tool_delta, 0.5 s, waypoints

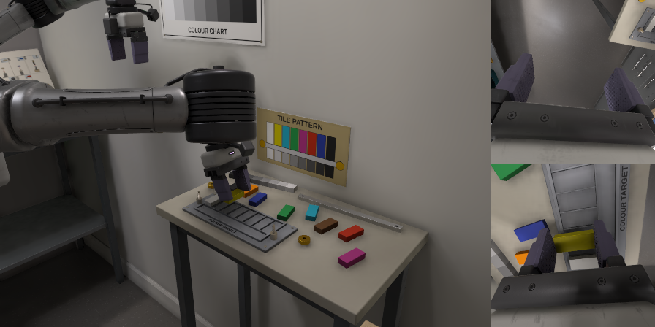R -36 408 801, 26 94 -24, -68 0 -74, 51. L -298 132 1016, 0 100 0, 73 0 -68, 94. Base. Camera 464, -1 39 92, 100 3 0

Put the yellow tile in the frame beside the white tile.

R469509506500499501489 L500500501
